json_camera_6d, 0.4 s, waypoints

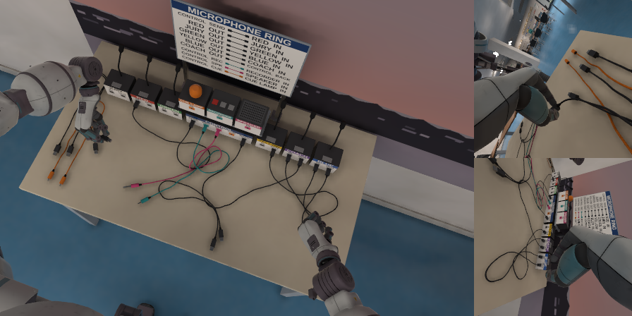R 270 211 1287, 48 -19 85, -65 -73 21, 11, tips 22 36 153, 23 80 155, 9 54 93. L -489 -80 1486, 33 55 77, 35 -83 44, 1, tips 20 -43 153, 24 -73 155, 8 -56 78. Base. Camera 1477, 7 -34 -94
{"right": {"position": [0.270, 0.211, 1.287], "rotation": [-0.581, 0.660, 0.475, -0.654, -0.727, 0.210], "gripper": 0.011, "thumb": [0.022, 0.036, 0.153], "index": [0.023, 0.080, 0.155], "middle": [0.009, 0.054, 0.093]}, "left": {"position": [-0.489, -0.080, 1.486], "rotation": [-0.878, -0.121, 0.462, 0.347, -0.826, 0.444], "gripper": 0.001, "thumb": [0.020, -0.043, 0.153], "index": [0.024, -0.073, 0.155], "middle": [0.008, -0.056, 0.078]}, "base": [0.000, 0.000, 0.000]}

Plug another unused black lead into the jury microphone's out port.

{"right": {"position": [0.270, 0.212, 1.288], "rotation": [-0.581, 0.660, 0.475, -0.654, -0.727, 0.211], "gripper": 0.011, "thumb": [0.022, 0.036, 0.153], "index": [0.023, 0.080, 0.155], "middle": [0.009, 0.054, 0.093]}, "left": {"position": [-0.484, -0.098, 1.493], "rotation": [-0.918, 0.142, 0.370, 0.039, -0.896, 0.442], "gripper": 0.000, "thumb": [0.023, -0.060, 0.148], "index": [0.026, -0.057, 0.149], "middle": [0.008, -0.056, 0.078]}, "base": [0.000, 0.000, 0.000]}
